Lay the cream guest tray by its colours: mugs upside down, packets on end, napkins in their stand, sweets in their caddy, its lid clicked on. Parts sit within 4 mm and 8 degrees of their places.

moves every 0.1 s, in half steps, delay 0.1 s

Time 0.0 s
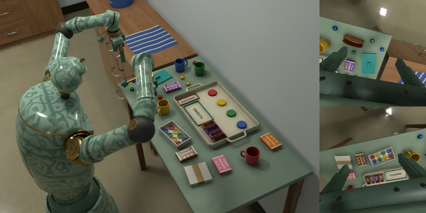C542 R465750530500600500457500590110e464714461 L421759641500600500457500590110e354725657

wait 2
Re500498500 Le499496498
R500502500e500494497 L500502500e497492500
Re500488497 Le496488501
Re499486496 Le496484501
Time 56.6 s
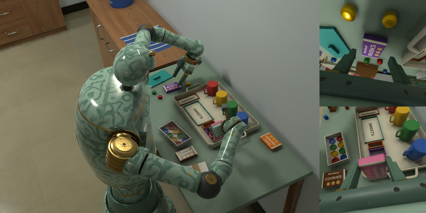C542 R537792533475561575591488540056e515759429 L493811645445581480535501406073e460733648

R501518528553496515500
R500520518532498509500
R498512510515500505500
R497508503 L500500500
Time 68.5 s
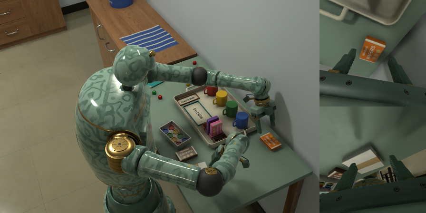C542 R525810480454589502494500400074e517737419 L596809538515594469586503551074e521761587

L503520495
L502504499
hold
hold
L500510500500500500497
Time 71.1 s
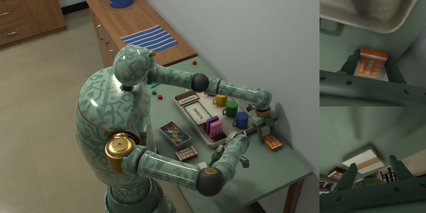C542 R525810480454589502494500400074e517737419 L597822537515594469590500544056e521764579

L459452493487478519508
L439448485475460535500
L435448480467448547500
L439446476465444557500
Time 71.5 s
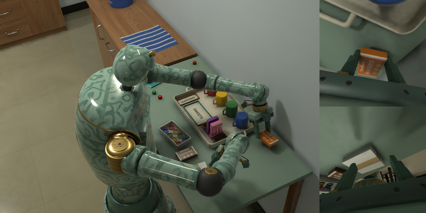C542 R525810480454589503494500400074e517737419 L589813535509593463581515557055e519765587

L445444474465444563500
L449442472463444564500
L454442471463444567500
L457440469464446568500
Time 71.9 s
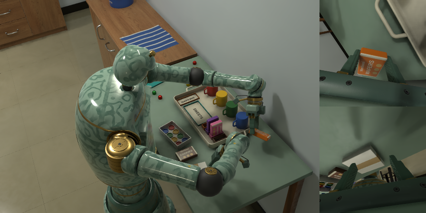C542 R525810480454589503494500400074e517737419 L578801530492580441536558573055e517765594

L461438468467450571500
L465438469468452573500
L471440470467454574500
L478442472467456574500
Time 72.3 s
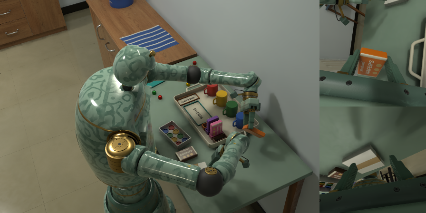C542 R525810480454589503494500400074e517737419 L569789523484556419473577558055e514767600

L485446473468458579500e479516524
L492450475468460579500e479516521
L499456477471464579500
L507464481472468575500e481524503
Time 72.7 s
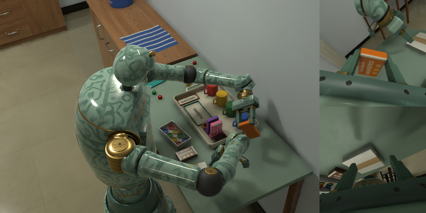C542 R525810480454589503494500400074e517737419 L566777517489526404420555524055e509771605

L520476483479478555500e490526485
L526486488486486536500
L519494491495492518500
L506498498498498504500
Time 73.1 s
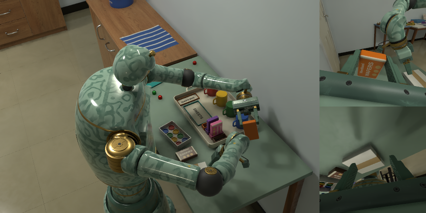C542 R525810480454589502494500400074e517737419 L570772513499508400402517502055e507775603

hold
hold
B500500501
B497499508
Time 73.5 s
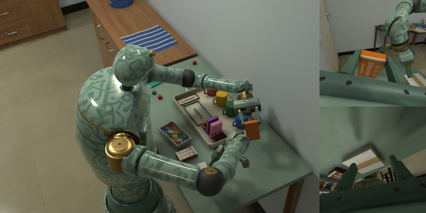C542 R525810480454589502494500400074e517737419 L571772513500508400401515501055e508775602

B493498521
B488497536
B484496550
B481495561
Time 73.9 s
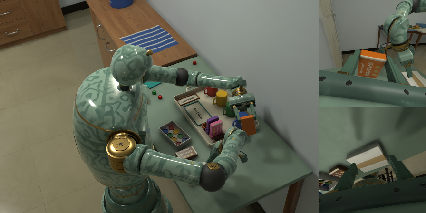C542 R523810487454589499502500400074e519737424 L567772523508508401401515494055e499775606

B479494568
B477493572
B477493572
B479494568
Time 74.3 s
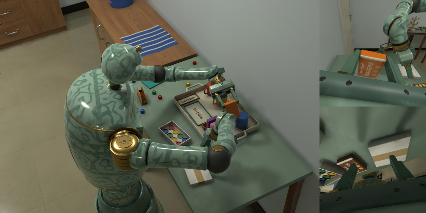C542 R517810504455589489522500403074e525737442 L552772549528508404405515473055e470775616

B481495562
B483496552
B487497540
B492498524
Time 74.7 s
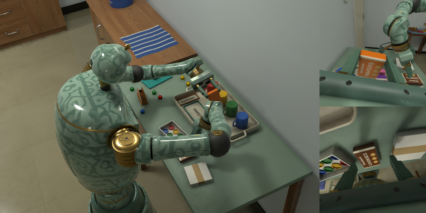C542 R509810518458589482539500408074e528737459 L535772568544508411411516457055e441775620

B497499510
hold
hold
hold
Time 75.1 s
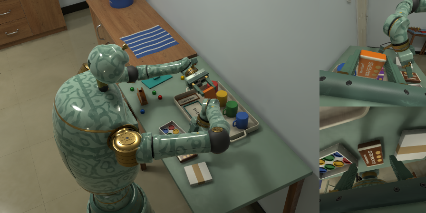C542 R507810520458589480542500409074e528737463 L532772571547508412412515455055e434775620

R497500500 L497502500
R497510500 L499520498e498516489
R496518501 L499544498e497530476
R496514501 L498574501e496538469
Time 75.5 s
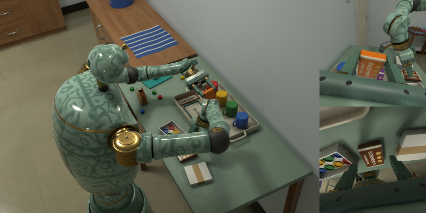C542 R507811520458589480542500409074e528737463 L532775571547508412412516455055e434776619

L497592500
R500500500 L497578500
L497552500
L499526498
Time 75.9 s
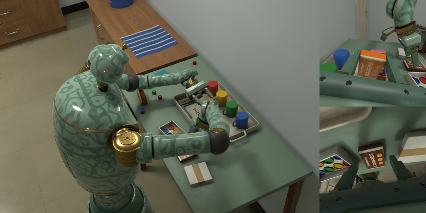C542 R507813520458589481542500409074e528739463 L532792571547507412412515455055e434783613

L499508498
hold
hold
R499510498500500500497 L489492488497500500500
R499520498500500500496 L479486476495500497500
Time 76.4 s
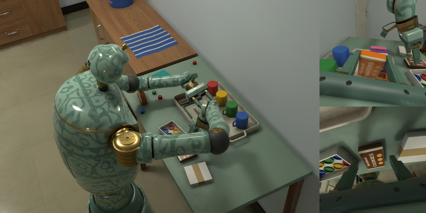C542 R507813520458589481542500409074e528739464 L532794571547508412412515455055e434784612

R499526498500500500497 L475484471495500497500e473520494
R499528498 L476484473495502497500
R500526500502500499497 L484496482
R500522500 L493508495
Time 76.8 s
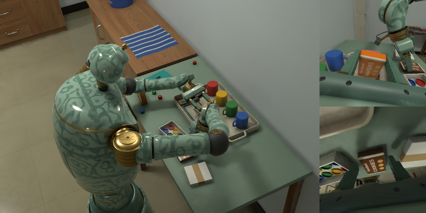C542 R507818520458589480542500409068e528742464 L527791565546504412412515455055e429788611

R500514500 L499516498
R497508500500500500497 L500520500
R497504500 L500518500
R499500498500500500497 L498514501
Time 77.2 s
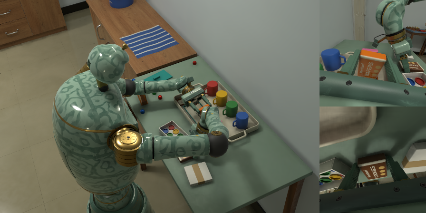C542 R507822520458589481542500409062e527744465 L527795565546503411412515455055e429789610

L496510501
R500498500500500500497 L494506502
L493504501501500502500
L496504498504500505500
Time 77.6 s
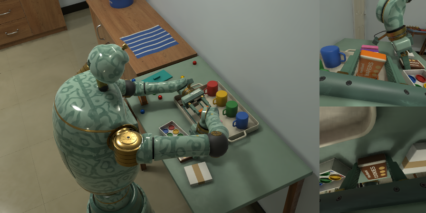C542 R507822520458589481542500409057e527744465 L526797565546503411412515455055e429789609

L506508492512502516500
R499500498500500500497 L518512484521502527500
R499500498500500500496 L521518482523502530500
R499500498500500500508 L521518484520502525500
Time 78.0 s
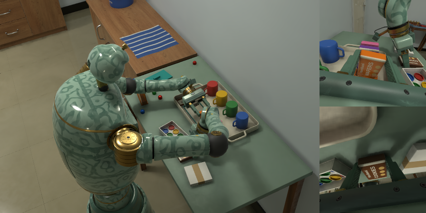C542 R507822520458589481542500409056e527744465 L527799564544515412410509457055e431786612

L513514491513500518500
L506508495508500509500
L502504499503500503500
hold
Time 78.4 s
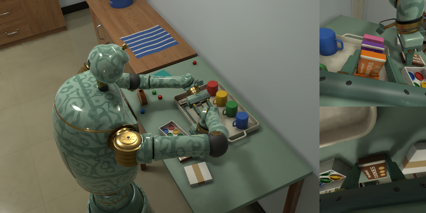C542 R507822520458589481542500409055e527744465 L531802561540531414409501458055e436781613

hold
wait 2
L500500500500500500513
hold
hold
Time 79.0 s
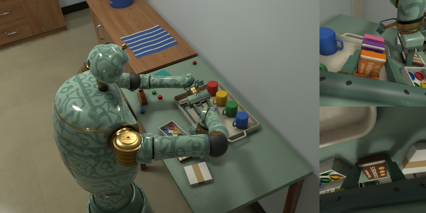C542 R507822520458589481542500409055e527744465 L531803561540531414409500458060e437781613

hold
R500486500 L495486504
R500464500 L492466512
R501432502507496502500 L471458531510500502500
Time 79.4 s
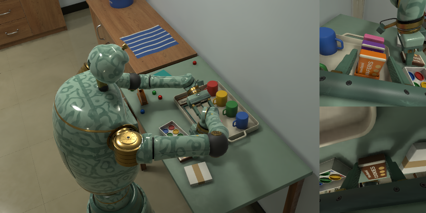C542 R507821520458589481542500409055e527743465 L531802562540531414409500458068e436781613

R510400505517490504500 L437468552525502510500
R521388508534480505500 L409482569537504515500
R532398512555470508500 L396494575544506517500
R541416517570464508500 L390502578547506517497
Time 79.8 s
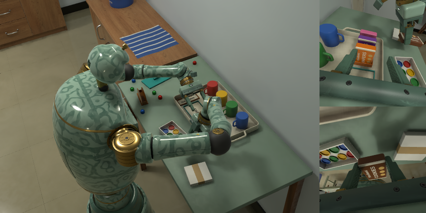C542 R509802521458590490549513414055e529734458 L519795572537547420409501459068e427772626

R550434520578462504500 L390506578544506517500
R555450524584462499500 L387508580543504518500
R559464522587464493500 L387508580541504517497
R561476521587468487500 L386508579539506517500
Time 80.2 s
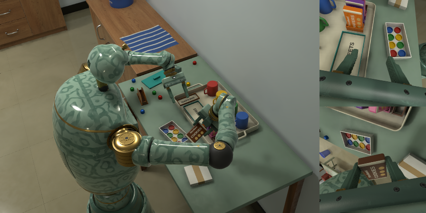C542 R519787526453584527568554450055e527734442 L496796589528574439408503462065e410758638

R561488521587472485500 L386510579540506518497
R561498521588476479500 L387510580541504517500
R560508520590478472500 L385512582544506517497
R554518516587482466500 L387512580546506519500
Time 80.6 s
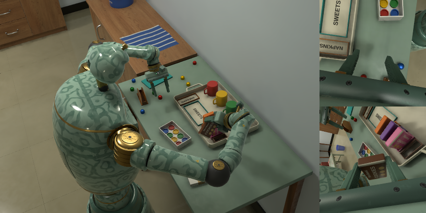C542 R532784531451560563580559507055e524747433 L471798606517592463406503465059e392746642

R549530516583486464500 L390514580547504520497
R540540513567492468500 L406516569540504518500
R526548509544496477500 L430516551527504513500
R512540505522498489500 L457512530515502508500
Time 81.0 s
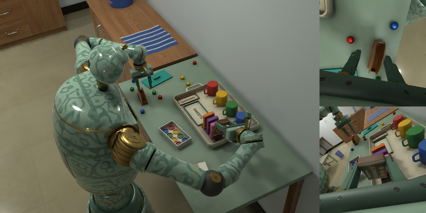C542 R543789534453528584588522542055e520763436 L449801622504600494405502469053e377737640

R503520503 L481506511
R498506501502500499500 L494502502
hold
R499498498
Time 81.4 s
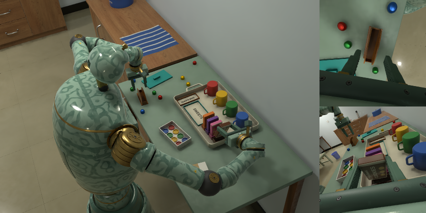C542 R545795534454522586589514544055e518767439 L443802626500600500405500470053e374735639

hold
hold
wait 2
R500508500 L500510500
R502516499503500500500 L501522502
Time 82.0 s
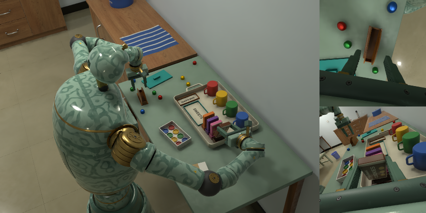C542 R545795534454522586589513544055e518767439 L443803626500600500405500470053e374735639

R500518497 L501528502
R499516498 L501530502
R499510498 L500528500502500499500
R503506497 L498522501
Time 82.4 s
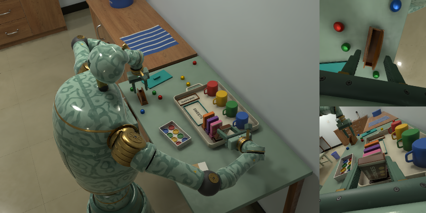C542 R545799534453521586588513545055e518769441 L444809626500600500405500470053e375736639

R506504498499500498500 L500514500
R504504499495500494500 L499510498500500500470
R495508507486502483500
R485512513479504473500
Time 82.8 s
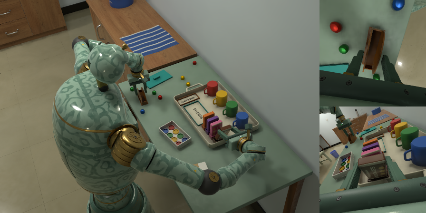C542 R546800534454524585589511544055e518768441 L444812626500600501405500470029e375738640

R478516514479502470500
R479518513482502473500
R487514509487502482500 L500498500500500500495
R491508505493500492500
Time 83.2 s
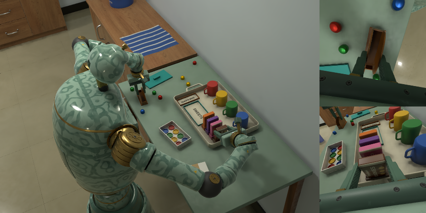C542 R542804537463545581591499542055e519765437 L444812626500600501405500470028e375738640

hold
hold
R499498498502500499500
hold
hold
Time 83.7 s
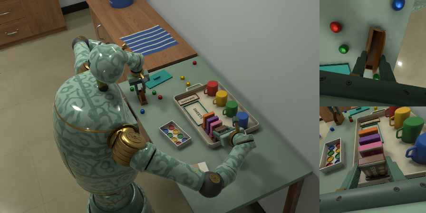C542 R541805537464547580591498542055e519765436 L444812626500600501405500470028e375738640

R500498500500500500513
hold
hold
hold
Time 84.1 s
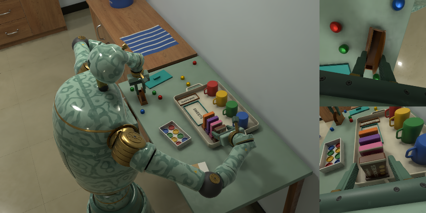C542 R541804537464547581591498542068e519765436 L444812626500600501405500470028e375738640

R499496498 L499496498
R501480492 L499478498
R503464482497502503500 L504454499500504500500
R497464466479510516500 L523428496500518497500
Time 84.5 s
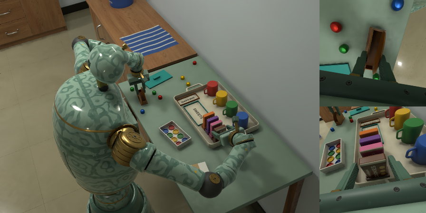C542 R541803537464547581591498542068e519764435 L444810626500600501405500470028e375737639

R486478454457518530500 L546412495499534493500
R478494447441524539500 L570418492499552490500
R473508444433528542540e514440485 L589434489498564489500
R468516443429534541540 L603450484498568489500
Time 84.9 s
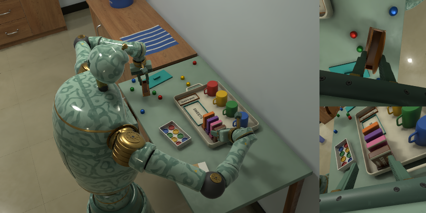C542 R539798528463561570593525527068e520754429 L453794625505600500400505494028e380737641

R466520440428536536531 L610462483498568486500
R464520438427536532500 L613476484498568486500
R463522437427538529500 L615492482498568486500
R464522438427542526500 L612510482498568486500
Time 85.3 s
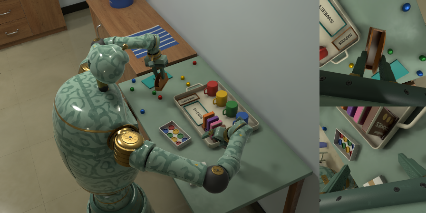C542 R532802515459581543583552481110e523744428 L476785622512599493411514544028e401745642

R464522438428544523500 L607528483498570486500
R463522442428546521500 L596550485498566486500
R465522445428546518500 L579570487499554487500
R468522451430546514500 L550572491502534490500
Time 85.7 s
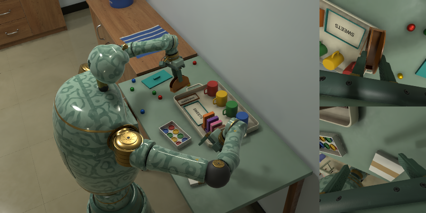C542 R525807502453588513559541430110e524740430 L499791618515598483445522581028e421755637

R472520456435544511500 L523560496502516496500
R475520466451534508500 L506534500
R482520476467524505500
R491512487483512502500
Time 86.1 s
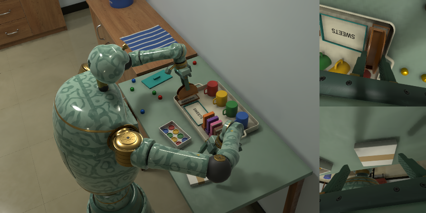C542 R519811492446584490529507405110e525740434 L506803617515597481461524589028e427762632

L498500501
hold
hold
R497508500 L500510500
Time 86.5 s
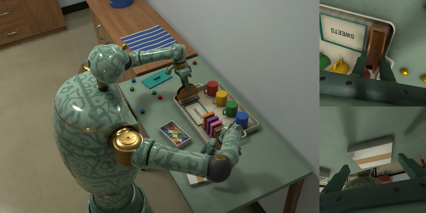C542 R518813491445582486524500403110e525741435 L506803617515597481460523589028e427762632

R497518500 L501520502498500501500
R500524500 L500522500
R500526500500500500497 L497518500
R497524500 L496510498
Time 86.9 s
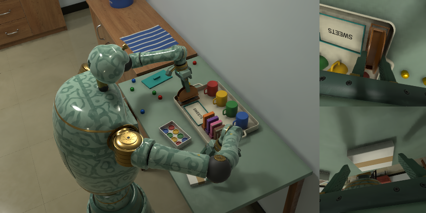C542 R518816491445582486524500403110e525743436 L507807617514597480460524589028e427764631

R499520498500500500497 L493504498500500500500
R500514500 L496506498497500505500
R500508500502500499497 L501508502495500510500
L503506503498500510500
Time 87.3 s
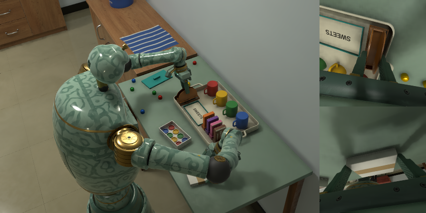C542 R518821491445582486524500403104e525745437 L506809617513597480460524588028e427765631

R499498498500500500497 L500502506502500506500
L501502502511500506500
L503502495519500510500
R500500500 L505502490525500510500
